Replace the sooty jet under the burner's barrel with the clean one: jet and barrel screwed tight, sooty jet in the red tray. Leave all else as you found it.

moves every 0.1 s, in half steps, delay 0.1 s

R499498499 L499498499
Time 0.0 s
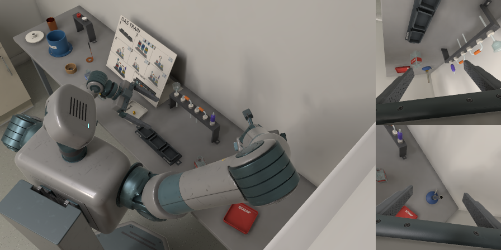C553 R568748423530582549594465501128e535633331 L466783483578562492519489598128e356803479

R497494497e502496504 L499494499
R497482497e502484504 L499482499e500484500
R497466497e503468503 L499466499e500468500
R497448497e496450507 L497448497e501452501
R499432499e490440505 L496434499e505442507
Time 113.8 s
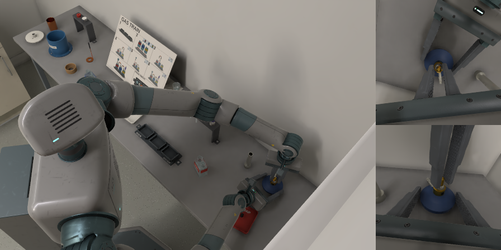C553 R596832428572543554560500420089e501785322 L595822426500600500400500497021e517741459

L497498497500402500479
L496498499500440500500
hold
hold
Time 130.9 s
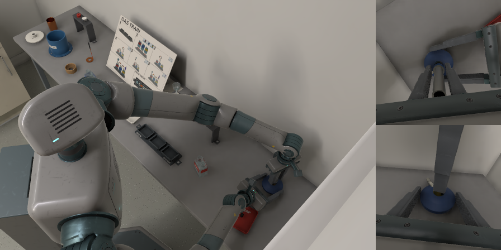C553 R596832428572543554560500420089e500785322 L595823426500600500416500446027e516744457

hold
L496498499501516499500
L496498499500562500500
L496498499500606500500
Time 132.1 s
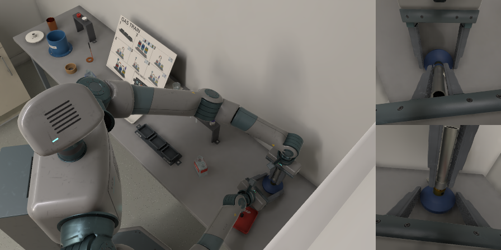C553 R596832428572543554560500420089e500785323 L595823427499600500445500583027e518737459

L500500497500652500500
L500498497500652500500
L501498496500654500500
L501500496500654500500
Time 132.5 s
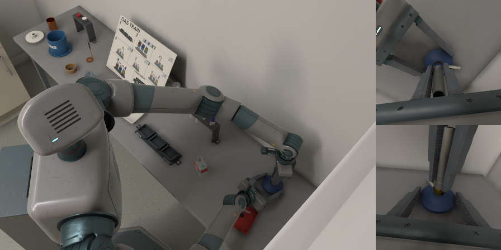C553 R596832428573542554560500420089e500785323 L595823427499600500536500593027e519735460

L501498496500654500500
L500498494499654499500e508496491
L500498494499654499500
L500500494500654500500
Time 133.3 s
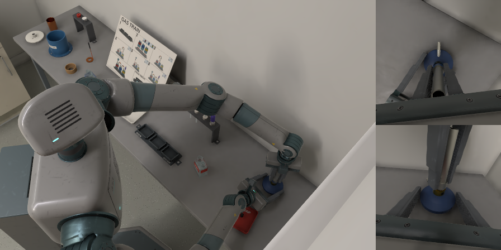C553 R596832428573543554560500420089e500785322 L595823427500600501592500461027e521731461

L497500494499654501500
L496500496500654500500
L496500496501642501500
L496500496501602501500
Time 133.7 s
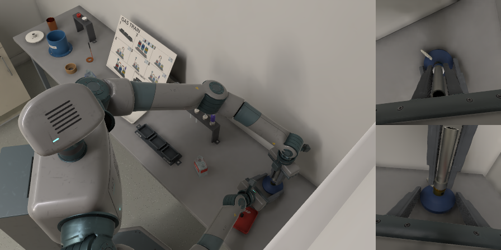C553 R596832428573543554560500420089e500785322 L595823427500600500522500402027e521730461

hold
hold
hold
hold
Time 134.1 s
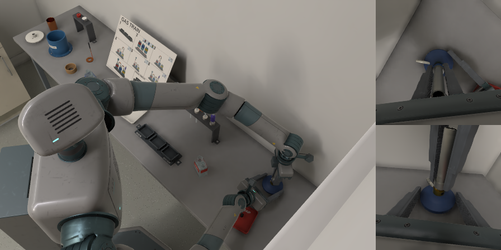C553 R596832428573543554560500420089e500785322 L595823427500600500498500400027e521729461

L494498497500500500510
hold
hold
L499496499500470500500
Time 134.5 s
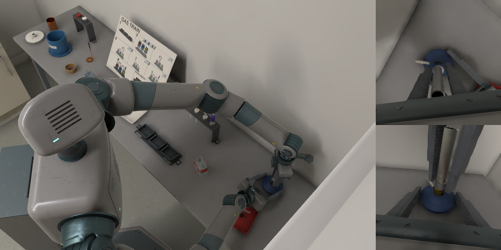C553 R596832428572543554560500420089e500785322 L595823427500600500497500400037e521729461

L499496499500424500500
L497498497500382500500
L497498497500358500500
L497498497500348500500
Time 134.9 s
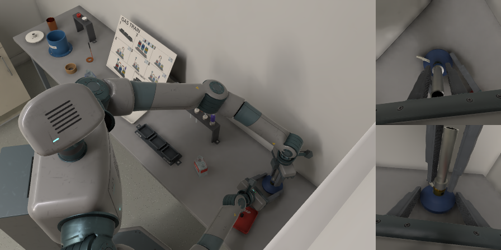C553 R596832428572543554560500420089e500785322 L595823426500600500548500412037e521730461

L497496500500346500500
L497496500501346499500
L499496499501346499500e497518489
L497498497500346500500
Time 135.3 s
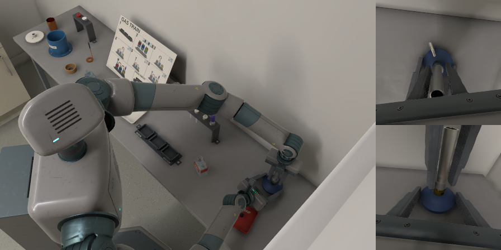C553 R596832428572543554560500420089e500785322 L595823427500600500598500479037e520732461

L497498497500344500500
L499498499500344500500
L496498499501346499500
L496498499501346499500
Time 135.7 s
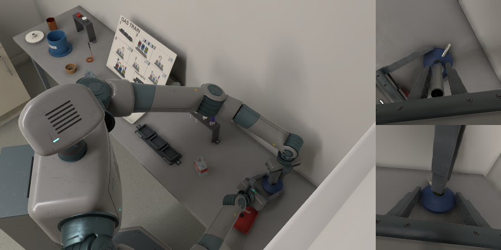C553 R596832428572543554560500420089e500785322 L595823427500600500580500561037e520734460

L496498499501346499500
L499496499501344499500
L499496499501344499500
L497496497500346500500
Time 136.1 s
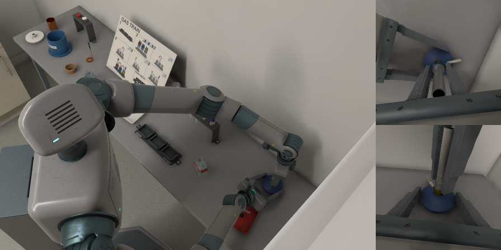C553 R596832428572543554560500420089e500785322 L595823427500600501516500599037e519736460

L497498497499346499500
L497498497500346497500
L497498497501346499500
L497496500501346499500
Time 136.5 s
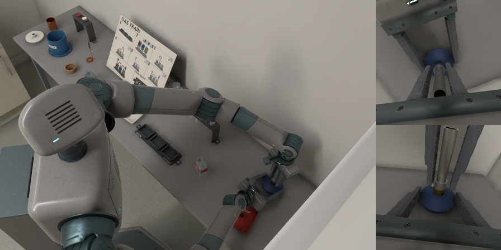C553 R596832428572543554560500420089e500785322 L595823427500600500428500569037e518739459

L497498497500344500500e495522479
L497498497500344500500
L497498497500346500500
L497498500500362500500
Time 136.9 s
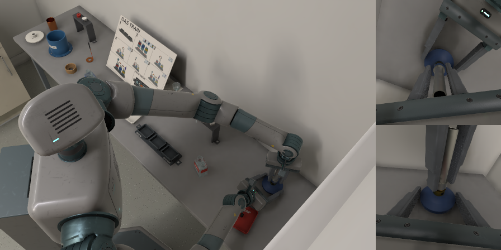C553 R596832428572543554560500420089e500785322 L595823426500600500400500490037e517742458

L497498500500388500463
L497496500500424500500
L496496499500458500500
hold
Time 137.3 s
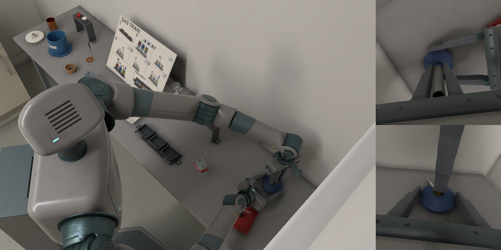C553 R596832428572543554560500420089e500785322 L595823426500600500418500443027e516744457

hold
L496498499500528500500
L497498497500574500500
L499498499500616500500
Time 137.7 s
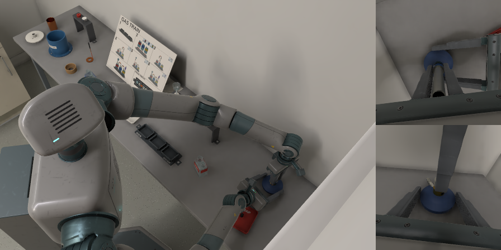C553 R596832428572543554560500420089e500785322 L595823426500600500415500447027e516744457

L499498499500640500500
L499498499500648500500
L499498499501652499500
L499498499501652499500
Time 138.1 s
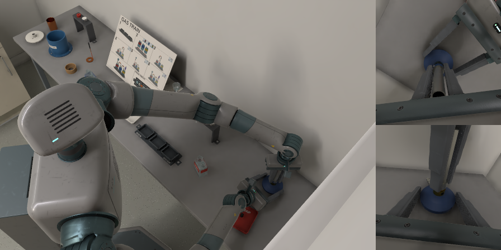C553 R596832428572543554560500420089e500785323 L595823426500600500405500530027e517741458

L499498499500654500500
L500498500500654500500
L500498500500654500500
L500498497500652500500
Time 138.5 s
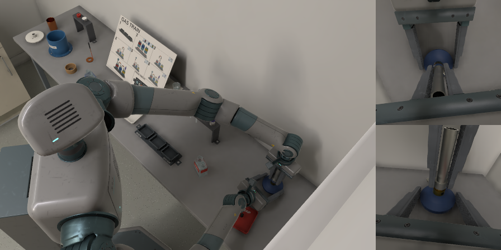C553 R596832428573543554560500420089e500785323 L595823427499600500450500587027e518738459

L500498497500652500500
L500498497500652500500
L500498497500654500500
L500498497500654500500
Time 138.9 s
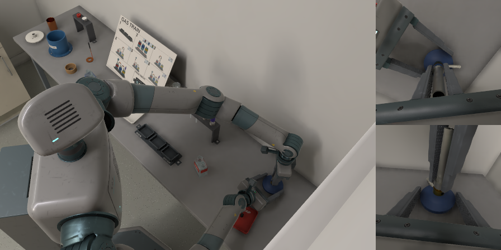C553 R597832428573543554560500420089e500785323 L595823427499600500532500595027e519735460

L500498494500654500500
L500498494500654500500
L500498494500654500500
L498498493500654500500
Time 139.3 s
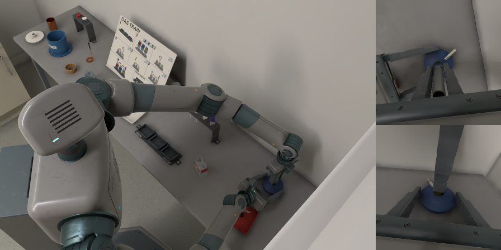C553 R596832428573542554560500420089e500785322 L595823427500600501596500528027e520733461

L497498494500652500500
L497498494499652501500
L497498494499654501500
L497498494500654500500
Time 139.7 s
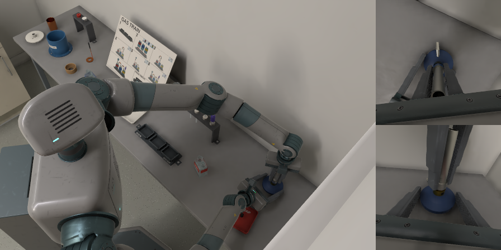C553 R596832428573543554560500420089e500785322 L595824427500600500589500455027e521731461

L497498494501654501500
L496498496501654501500
L496498496501632501500
L496498496501586501500
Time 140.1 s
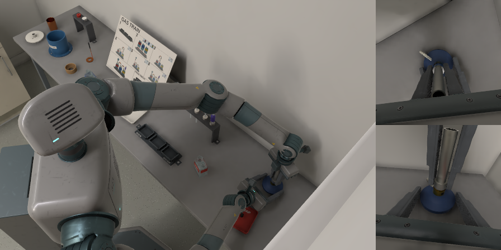C553 R596832428572543554560500420089e500785322 L595824427501600500525500403027e521729461

L496498496501544501500
hold
hold
L496498499
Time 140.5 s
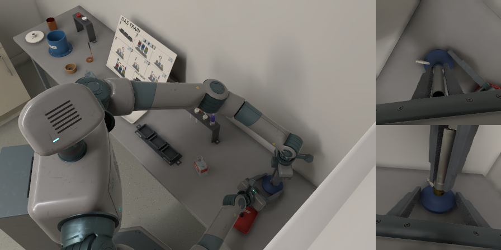C553 R596832428572543554560500420089e500785322 L595824427500600500497500400027e521729461

hold
L496498499500498500510
hold
hold
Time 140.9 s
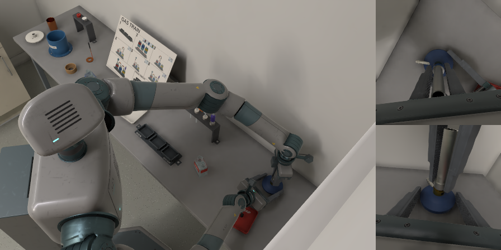C553 R596832428572543554560500420089e500785322 L595824426500600500497500400037e521729461

L499496499501500501500
L499496499501496501500
L497496497500458500500
L496498499500410500500e498514490
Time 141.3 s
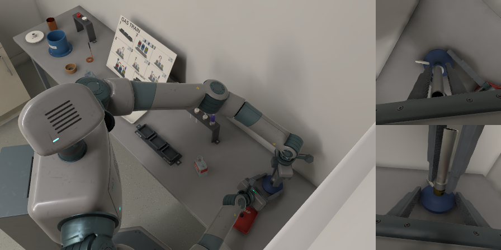C553 R596832428572543554560500420089e500785322 L595824426500600500503500400037e522729460

L496498499500372500500
L497498500500354500500
L499496499501348499500
L499496499501346499500
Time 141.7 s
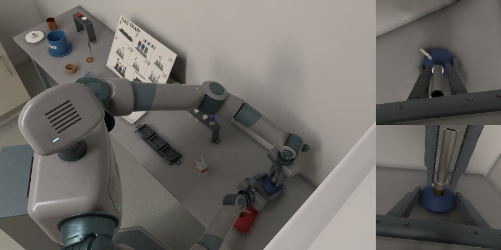C553 R596832428572543554560500420089e500785322 L595824427500600500577500436037e521731460

L497498497501346499500
L496498499500346500500
L496498499500346500500
L497496497500344500500
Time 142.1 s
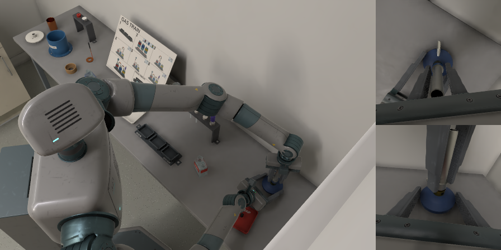C553 R596832428572543554560500420089e500785322 L595824427499600500600501506037e520733460

L497496497501344499500
L499496499501346499500
L497498497501346499500e494520489
L496498499501346499500
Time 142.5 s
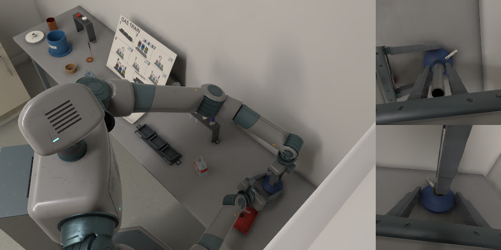C553 R596832428572543554560500420089e500785322 L595823427500600500560500580037e520734460

L496498499501344499500
L499496499501344499500
L499498499501346499500
L499498499501346499500
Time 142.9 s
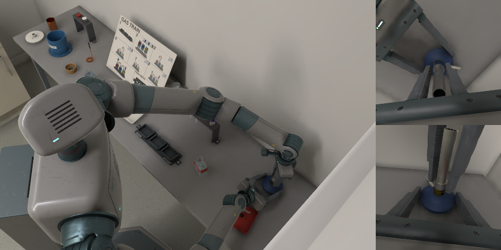C553 R596832428572543554560500420089e500785322 L595824427500600500478499597037e519737459

L497498497501346499500
L496496499500344497500
L496498499499346499500
L497498500500346500500
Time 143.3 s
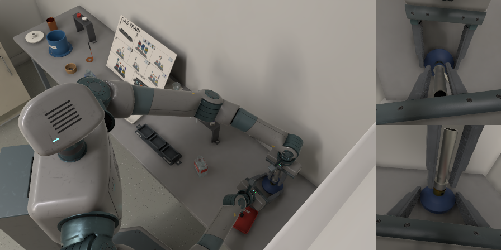C553 R596832428572543554560500420089e500785322 L595824426500600500411500547037e517740459

L499496499500346500500
L497496497500348500500
L496498499501368499500
L496498499501396499463
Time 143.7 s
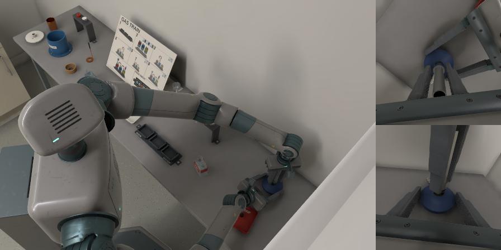C553 R596832428572543554560500420089e500785322 L595824426500600500406500466037e516743458

L497498500500434500500
L499498499500466500500
hold
L499498499500502500500
